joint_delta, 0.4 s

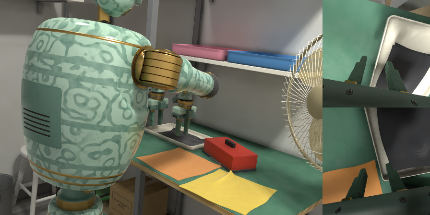R joints 87 2 -93 52 -126 94 -56, 585 -19 72, 0 2 -100, 98 -21 -1, 40. L joints 78 17 -72 56 100 -105 -32, 617 151 72, 1 -2 -100, 98 -19 1, 40. Torso joints 280. Base. Camera -687 -790 519, 80 56 -22, 59 -80 8

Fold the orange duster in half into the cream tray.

R501502500504499500502500 L500502500504501499502500 B476505501
